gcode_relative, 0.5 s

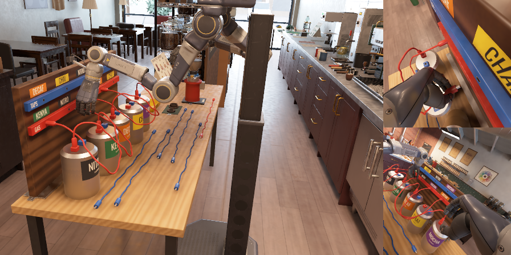R 285 -271 397, 37 31 -88, 78 40 48, 26, tips 15 27 124, 21 67 125, 4 67 125, -13 68 122, -28 70 109. L 579 227 278, 27 -40 -88, 1 -91 42, 11, tips 16 -36 124, 21 -62 126, 4 -61 124, -12 -57 122, -28 -58 109. Base. Camera -52 1427 734, 13 -92 -37, -99 -16 4

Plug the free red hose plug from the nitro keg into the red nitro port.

T1 G91 G1 X0.0 Y0.0 Z0.0 A0.0 B0.0 C0.0 S25.8
T2 G91 G1 X21.1 Y-0.4 Z-0.5 A-0.1 B7.9 C-2.2 S0.0
